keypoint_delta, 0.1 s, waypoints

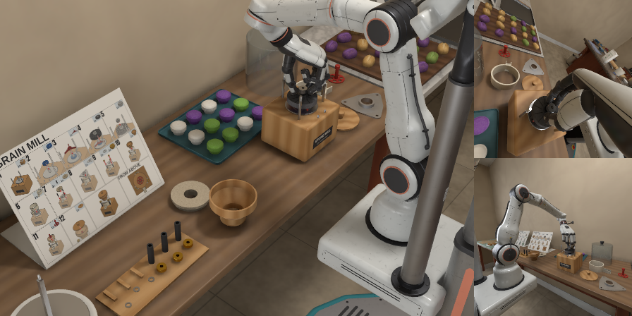R 202 1080 1654, 0 100 -1, 97 0 23, 26, tips 21 43 177, 34 90 178, 9 90 177, -14 57 94, -30 56 84. Base. Camera 1275, 1 63 78, 100 -1 0

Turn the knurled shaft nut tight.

R501499498525500476474501528t499501499i500499500m500500500r500500499l500500500 B501500500
